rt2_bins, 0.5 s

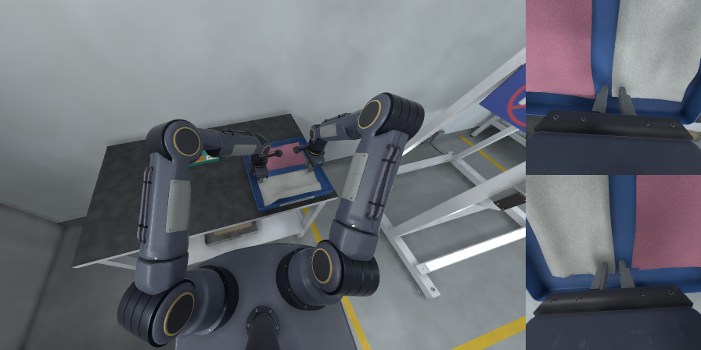R 514 -322 780, 0 0 -100, 99 11 0, 20. L 490 -74 780, 0 0 -100, -99 -10 0, 20. Base. Camera 44 -13 1474, 55 -9 -83, -17 -99 0

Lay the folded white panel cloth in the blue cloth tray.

0 142 130 131 128 128 128 209 142 129 131 128 128 128 209 128 128 128
